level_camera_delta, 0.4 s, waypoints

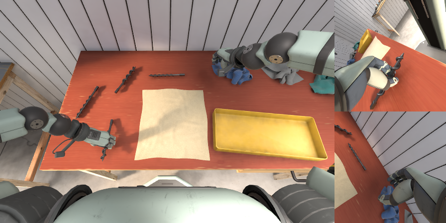R 201 484 454, -4 99 13, -26 -14 96, 42, tips 13 12 104, 18 67 105, 3 67 105, -10 67 102. L -248 646 181, 0 100 0, -100 0 8, 8, tips 13 -29 103, 17 -50 104, 4 -50 105, -11 -53 101. Base. Head 0 62. Camera 1514, 0 88 47, 100 0 0

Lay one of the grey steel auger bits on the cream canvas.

R500500500t500500500i500500500m500501500r500500500 L500484499500500500492t501495499i500503499m500502499r500500500 B500500500 E501499
